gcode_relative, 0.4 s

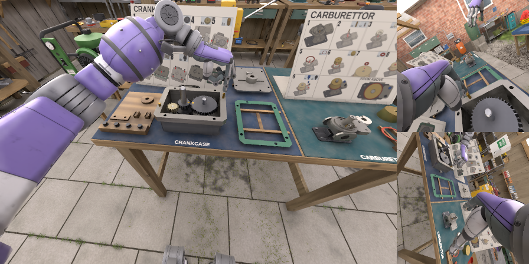R 348 -386 242, 27 -32 -91, 76 65 0, 96, tips 15 -12 123, 21 106 124, 4 106 125, -13 107 122. L 566 -23 116, -9 -32 -94, -5 95 -32, 0, tips 21 -44 81, 17 -48 124, 6 -43 74, -10 -40 66. Base. Camera 186 10 352, 63 8 -77, 13 -99 0

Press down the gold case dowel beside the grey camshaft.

T2 G91 G1 X0.1 Y1.3 Z-4.7 A-0.5 B-0.1 C-0.5 S0.3
